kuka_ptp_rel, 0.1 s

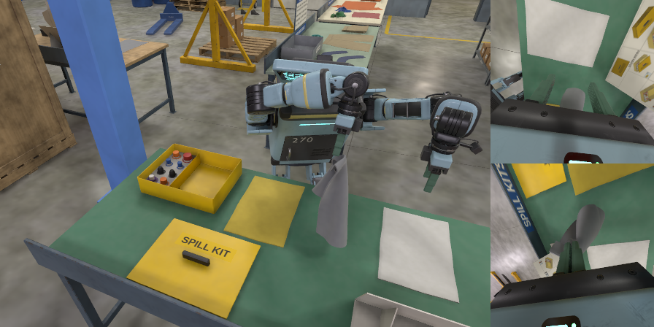R joints 152 7 -89 70 106 -110 1, 513 -43 433, 22 -18 -96, -85 45 -27, 2. L joints 144 29 -98 65 -70 105 101, 585 234 358, -1 0 -100, 90 -44 -1, 64. Torso joints 406. Base. Camera 1323 -366 996, -81 4 -59, 5 100 -1

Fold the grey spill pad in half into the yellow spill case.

R: PTP_REL {A1 -0.08, A2 0.16, A3 -0.23, A4 0.00, A5 -1.10, A6 0.21, A7 -4.56}
R: GRIP(1.1)
L: PTP_REL {A1 0.01, A2 -0.07, A3 0.00, A4 -0.10, A5 -0.01, A6 0.02, A7 -0.03}
L: GRIP(63.1)
